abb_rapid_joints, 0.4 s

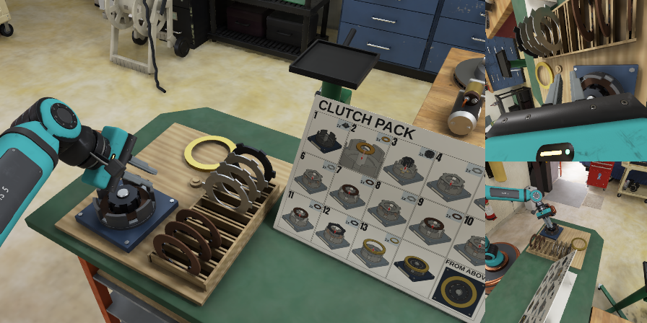R joints -33 -6 102 -37 65 -50, 644 234 1048, 58 -27 -77, -81 -15 -57, 16. Base. Camera 239 -284 1629, 62 44 -65, 57 -82 -1
MoveAbsJ [-33.0,-5.5,101.9,-36.9,64.6,-50.2], vmax, fine, tool0;
g_MoveTo 15.5;
Set_base [0.0,0.0,0.0];

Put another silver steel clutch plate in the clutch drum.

MoveAbsJ [-26.4,5.2,86.5,-29.5,85.1,-65.8], vmax, fine, tool0;
